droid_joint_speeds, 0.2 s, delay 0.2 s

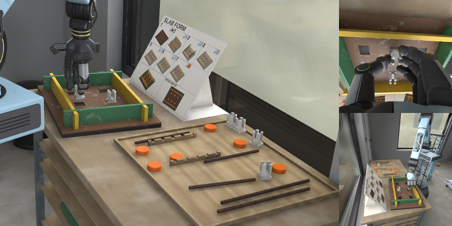R joints -25 45 6 103 -3 30 -34, 648 343 887, 2 6 -100, 42 91 6, 22, tips 0 -21 176, 30 15 177, 0 24 179, -30 15 177. Torso joints 570. Camera -492 -1059 1556, 70 60 -39, 67 -74 6

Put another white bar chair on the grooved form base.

[-0.01, 0.01, -0.01, -0.01, 0.01, 0.00, -0.01, 0.96, 0.000, 0.000, 0.000, 0.000, 0.000, 0.000, 0.000, 0.000, 0.000, 0.000, 0.000, 0.000, 0.000]
